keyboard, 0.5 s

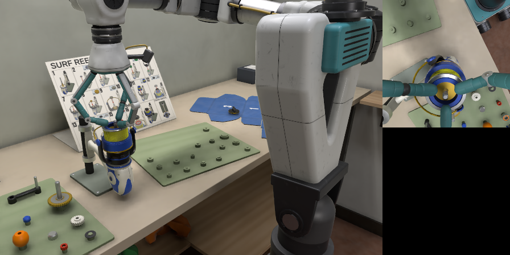R -169 313 701, 0 100 0, -24 0 -97, 26, tips 0 -20 166, 18 9 167, -17 9 167. Camera 486, 0 39 92, 100 -1 0

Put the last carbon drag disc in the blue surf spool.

> r6 e1 z7 thumb 0 -2 1 index 2 3 0 middle -2 1 0
